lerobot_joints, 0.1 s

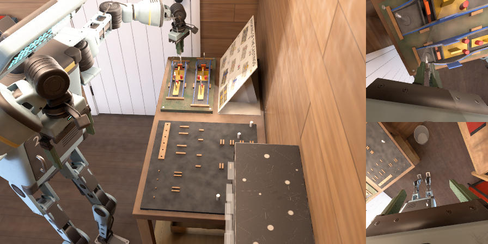R joints 138 33 -84 89 -58 114 -115, 396 -171 491, 0 0 -100, 0 -100 0, 110. L joints 107 110 -103 71 -89 81 -47, 149 789 113, 0 0 -100, -14 -99 0, 12. Torso joints 499. Base. Camera 919 -540 1124, -36 61 -70, 88 47 -5
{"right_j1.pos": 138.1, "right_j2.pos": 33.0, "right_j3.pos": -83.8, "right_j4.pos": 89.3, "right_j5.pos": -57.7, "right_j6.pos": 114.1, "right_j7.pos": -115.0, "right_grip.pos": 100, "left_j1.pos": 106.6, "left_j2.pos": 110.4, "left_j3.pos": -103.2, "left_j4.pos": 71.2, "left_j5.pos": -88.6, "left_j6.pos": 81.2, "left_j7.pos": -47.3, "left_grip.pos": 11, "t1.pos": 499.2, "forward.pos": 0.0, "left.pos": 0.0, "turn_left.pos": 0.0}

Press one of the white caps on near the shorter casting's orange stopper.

{"right_j1.pos": 138.0, "right_j2.pos": 33.0, "right_j3.pos": -83.8, "right_j4.pos": 89.2, "right_j5.pos": -57.8, "right_j6.pos": 114.1, "right_j7.pos": -115.0, "right_grip.pos": 100, "left_j1.pos": 106.6, "left_j2.pos": 110.1, "left_j3.pos": -103.8, "left_j4.pos": 70.8, "left_j5.pos": -88.3, "left_j6.pos": 80.6, "left_j7.pos": -47.4, "left_grip.pos": 0, "t1.pos": 499.2, "forward.pos": -0.1, "left.pos": -0.1, "turn_left.pos": 0.0}
